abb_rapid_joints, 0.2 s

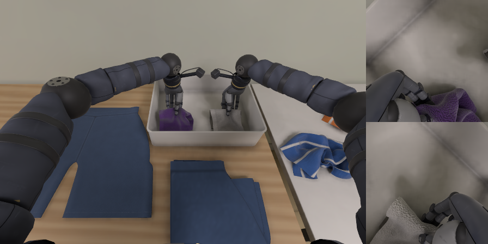R joints 79 33 -90 70 81 -76 35, 596 -193 864, -52 0 -86, 85 6 -52, 4, tips 14 40 123, 23 57 125, 4 61 125, -12 53 121, -28 54 109. L joints 81 10 -94 59 82 -76 47, 596 20 869, -52 0 -85, -85 6 52, 4, tips 7 -38 123, 21 -55 124, 3 -59 125, -13 -53 122, -28 -54 109. Torso joints 689. Base. Head 0 52. Camera 126 0 1393, 62 0 -78, 0 -100 0
T_ROB_R: MoveAbsJ [78.8,32.5,-89.6,69.5,81.3,-75.6,34.9], vmax, fine, tool0;
T_ROB_R: g_MoveTo 3.8;
T_ROB_R: Set_thumb [13.5,40.3,123.1];
T_ROB_R: Set_index [23.3,57.3,125.1];
T_ROB_R: Set_middle [4.4,60.8,125.3];
T_ROB_R: Set_ring [-12.3,53.4,121.4];
T_ROB_R: Set_little [-27.7,54.4,109.0];
T_ROB_L: MoveAbsJ [81.5,9.8,-93.8,58.8,82.5,-75.8,47.1], vmax, fine, tool0;
T_ROB_L: g_MoveTo 4.1;
T_ROB_L: Set_thumb [7.3,-38.0,123.3];
T_ROB_L: Set_index [20.7,-54.9,124.3];
T_ROB_L: Set_middle [3.3,-59.3,125.0];
T_ROB_L: Set_ring [-12.9,-53.4,121.8];
T_ROB_L: Set_little [-27.8,-53.9,109.3];
Set_torso [688.5];
Set_base [0.0,0.0,0.0];
Set_head [-0.1,51.7];

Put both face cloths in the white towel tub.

T_ROB_R: MoveAbsJ [77.6,26.5,-89.0,56.7,84.7,-78.3,28.2], vmax, fine, tool0;
T_ROB_R: g_MoveTo 0.0;
T_ROB_R: Set_thumb [18.7,67.1,109.8];
T_ROB_R: Set_index [20.0,41.0,118.6];
T_ROB_R: Set_middle [4.7,51.1,121.5];
T_ROB_R: Set_ring [-12.2,52.9,121.2];
T_ROB_R: Set_little [-27.6,54.4,109.0];
T_ROB_L: MoveAbsJ [79.4,2.7,-92.6,42.0,86.0,-78.4,36.8], vmax, fine, tool0;
T_ROB_L: g_MoveTo 0.0;
T_ROB_L: Set_thumb [18.4,-68.0,109.5];
T_ROB_L: Set_index [20.3,-41.7,118.4];
T_ROB_L: Set_middle [4.1,-49.6,121.1];
T_ROB_L: Set_ring [-12.9,-52.9,121.7];
T_ROB_L: Set_little [-27.7,-53.9,109.3];
Set_head [-0.2,51.6];
